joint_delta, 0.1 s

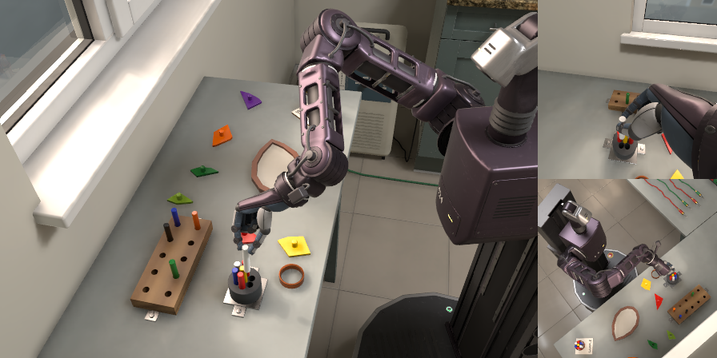R joints 125 12 -112 110 65 -67 150, 514 94 151, 29 51 -81, 87 -50 0, 2, tips 13 28 104, 14 49 105, 5 37 56, -8 35 50, -18 34 45. Torso joints 546. Base. Camera 477 672 874, -1 -72 -70, -100 7 -5

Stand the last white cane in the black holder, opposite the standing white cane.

R495500497506491499508498t500505499i501496499m500500500r500500500l500500500 B500500500
